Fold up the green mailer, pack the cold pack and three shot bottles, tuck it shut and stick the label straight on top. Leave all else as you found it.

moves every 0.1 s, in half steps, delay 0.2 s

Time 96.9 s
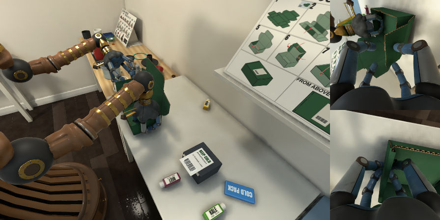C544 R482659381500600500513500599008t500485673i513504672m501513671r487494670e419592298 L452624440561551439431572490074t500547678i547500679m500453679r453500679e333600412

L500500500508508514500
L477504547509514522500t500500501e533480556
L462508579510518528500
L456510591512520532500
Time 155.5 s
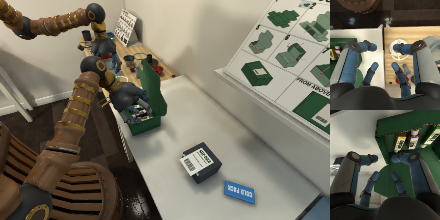C544 R479630377551585513539464585066t500457679i542500679m500542679r458500679e427600272 L423620456500600500404500529070t500545679i545500679m500455679r456500679e322571468

R565494398502514514500e508480438
R574500405501514517500e499486457
R586506417501516517500e496496486
R596508430502516519500
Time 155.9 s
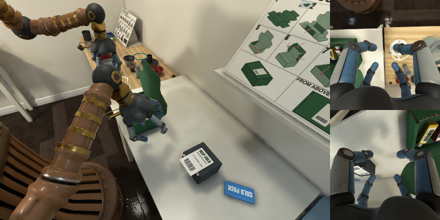C544 R493629355543590510551467580096t500442679i558500679m500558679r442500679e433595254 L423620456500600500404500529070t500545679i545500679m500455679r456500679e322571468

R601508441502516519500
R603506447501516517500
R602504443501514517500
R602500439502514514500e576468494
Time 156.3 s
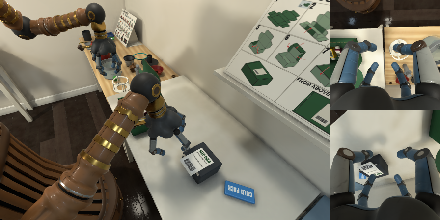C544 R514631341529595507564475573097t500442679i558500679m500559679r442500679e433595255 L423620456500600500404500529070t500545679i545500679m500455679r456500679e322571468

R602496432501514513500
R599496427501514513500
R597498426501514513500
R597502428501514513500e575448483
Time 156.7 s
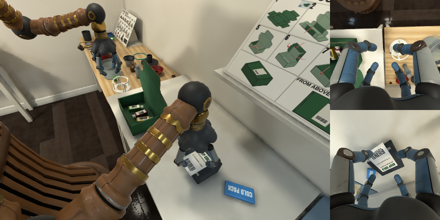C544 R536632328517598505574484565097t500442679i558500679m500559679r442500679e448589255 L423620456500600500404500529070t500545679i545500679m500455679r456500679e322571468

R597508432500514511500e578444488
R599514436498516510500
R594524446498516510500
R589532459497516508500
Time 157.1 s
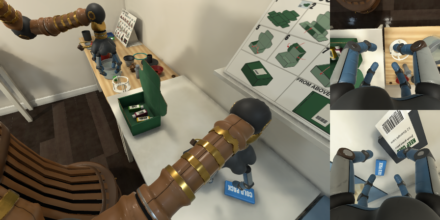C544 R558633313507600504582492557097t500442679i558500679m500559679r442500679e465578252 L423620456500600500404500529070t500545679i545500679m500455679r456500679e321571468

R572534475495512504500
R554530488496508502500
R526516495497504499500
R507504497
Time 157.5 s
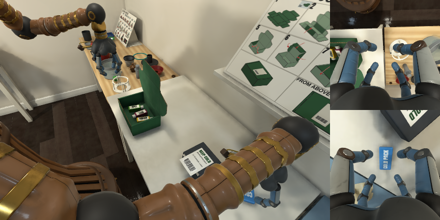C544 R576641305499600501588500548097t500442679i558500679m500559679r442500679e480567258 L423620456500600500404500529070t500545679i545500679m500455679r456500679e321571468

hold
hold
hold
hold
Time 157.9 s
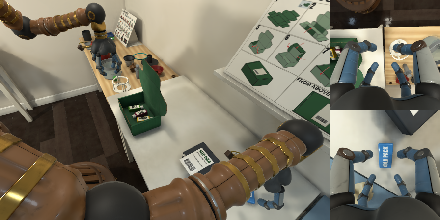C544 R578642305500600500588500547097t500442679i558500679m500559679r442500679e483564261 L423620456500600500404500529070t500545679i545500679m500455679r456500679e321571468

R497498503
R495498504
hold
hold
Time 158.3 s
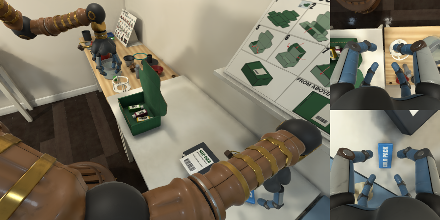C544 R578642305500600500588500547097t500442679i558500679m500559679r442500679e483564261 L423620456500600500404500529070t500545679i545500679m500455679r456500679e321571468

hold
R498530501500502500500
R496560502500504500500
R494566501
R497556499e505500517
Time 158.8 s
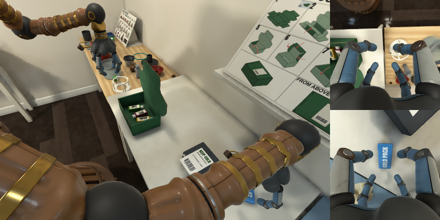C544 R578645305500600500589500546097t500442679i558500679m500559679r442500679e483565262 L423620456500600500404500529070t500545679i545500679m500455679r456500679e321571468

R497542499
R497528497
R497514499
hold
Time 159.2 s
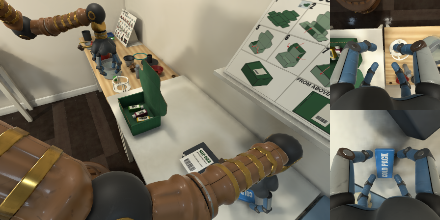C544 R578658306500600500589500545097t500442679i558500679m500559679r442500679e483566265 L423620456500600500404500529070t500545679i545500679m500455679r456500679e321571468

hold
hold
Rt500506499i495500500m500495500r505500500
Rt500512499i489500500m500489500r511501500
Rt500512500i489500500m500489500r512501500
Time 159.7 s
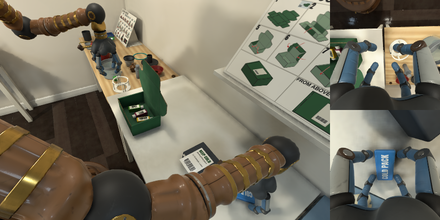C544 R578660306500600500589500545097t500442679i558500678m500558679r442499679e483566266 L423620456500600500404500529070t500545679i545500679m500455679r456500679e321571468

Rt500506500i489500500m500490500r511500500
Rt500502498i494500498m500495498r505500498
Rt500508496i486499495m499487495r512500495
Rt500513495i480499493m499482493r518501493
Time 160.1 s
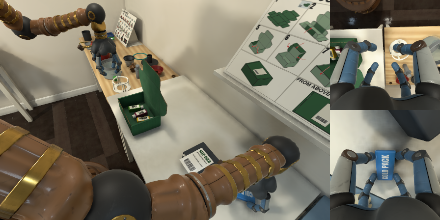C544 R578659306500600500589500545081t500450679i552500679m500551679r449500679e483566266 L423620456500600500404500529070t500545679i545500679m500455679r456500679e321571468

Ri483498495r516502495
Ri485496495m498485495
Ri485494495m495487496r513505496
Ri485492495r513506496
